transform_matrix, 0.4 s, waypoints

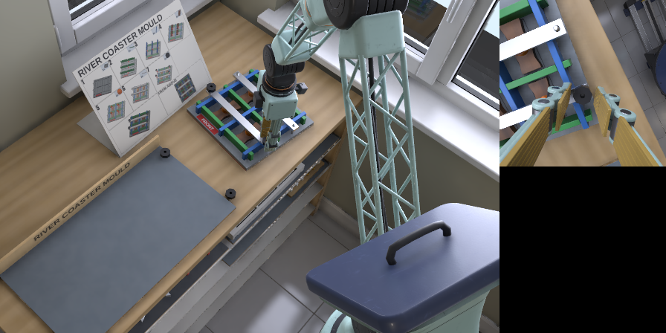R 610 -348 886, 0 0 -100, -80 60 0, 41. Camera 72 567 2289, 30 -47 -83, -76 -65 9
matrix: -0.603 -0.797 0.000 0.610 -0.797 0.603 -0.004 -0.348 0.003 -0.002 -1.000 0.886; gripper: 0.041

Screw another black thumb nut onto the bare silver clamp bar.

matrix: -0.604 -0.797 0.000 0.610 -0.797 0.604 -0.004 -0.345 0.003 -0.002 -1.000 0.900
